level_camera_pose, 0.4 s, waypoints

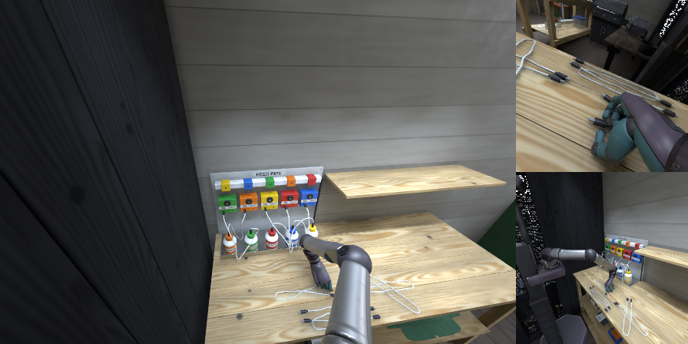R 355 929 515, 33 94 5, 15 0 -99, 13, tips 17 27 106, 17 66 108, 7 44 74, -10 40 66, -21 39 60. Base. Camera 925, 0 47 88, 100 0 0
R589732379533594505515500401013t500500500i500500500m500500500r500500500l500500500 B500500500

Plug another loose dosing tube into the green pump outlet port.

R589732379533594505515500401006t500505500i500495500
